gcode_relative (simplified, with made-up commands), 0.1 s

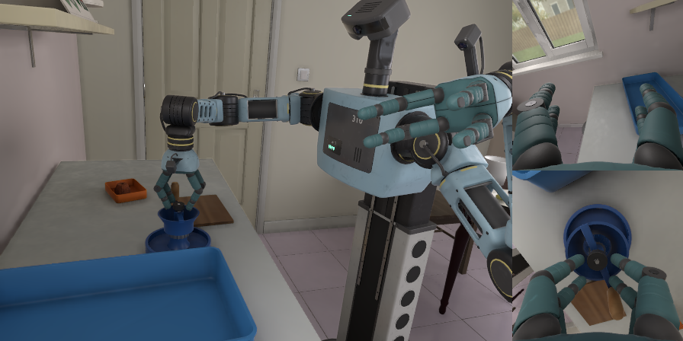R 528 -89 127, 0 0 -100, 87 -49 0, 35, tips 18 -25 131, 19 26 131, -19 25 131, -19 -25 131. L 413 439 423, 97 0 -22, -6 -96 -26, 112, tips 19 66 131, 19 -66 131, -19 -66 131, -19 66 131. Base. Camera 757 735 495, -44 -84 -31, -89 44 7

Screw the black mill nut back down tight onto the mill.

T1 G91 G1 X3.4 Y-0.1 Z-0.2 A0.1 B0.0 C12.2 S34.9
